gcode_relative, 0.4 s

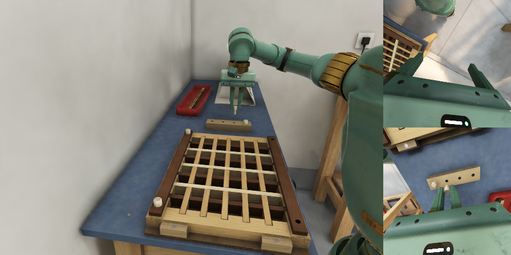R 355 -422 85, 0 0 -100, 94 -34 0, 15. L 356 206 221, 0 0 -100, 0 100 0, 110. Base. Camera 644 323 361, -16 -89 -42, -98 17 0

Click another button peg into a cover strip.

T1 G91 G1 X-0.5 Y-0.6 Z5.8 A0.0 B0.0 C0.0 S0.0
